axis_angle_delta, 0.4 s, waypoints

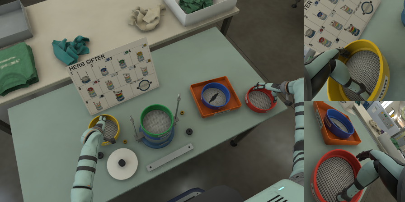R 446 -587 69, 0 1 -100, 94 35 1, 81, tips 13 -18 99, 18 97 100, 3 97 101. L 637 240 51, 1 0 -100, -94 34 0, 81, tips 12 21 95, 18 -108 92, 4 -104 94. Base. Camera 194 154 1062, 43 -18 -89, -43 -90 -3

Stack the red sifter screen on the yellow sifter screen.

right position: 0.0 0.0 0.0; rotation: -1.00 -0.09 0.01 0.1; thumb: 0.0 0.0 0.1; index: 0.0 0.0 0.0; middle: 0.0 0.0 0.0
left position: 0.0 0.0 1.7; rotation: -0.29 0.86 -0.41 0.1; thumb: 0.4 2.7 -2.7; index: 0.0 -0.7 -0.6; middle: -0.2 -2.2 -1.6
base: 0.0 0.0 0.0
